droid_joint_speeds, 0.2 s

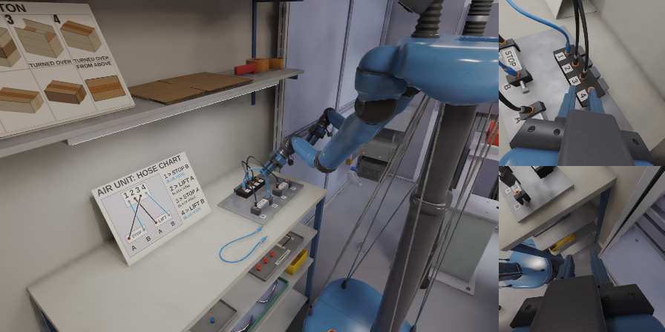R joints 35 29 69 40 -104 -93, 572 -389 117, 26 59 -77, 91 -40 0, 32. L joints -37 31 58 -46 -91 92, 601 22 93, 41 59 -69, 82 -57 0, 24. Torso joints 762. Base. Camera -152 1123 810, 54 -71 -45, -79 -61 0

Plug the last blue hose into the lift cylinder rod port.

[0.00, 0.00, -0.01, 0.00, 0.00, 0.00, 0.66, 0.01, -0.03, 0.46, 0.37, -0.31, -0.29, 0.65, 0.000, 0.000, 0.000, 0.00]
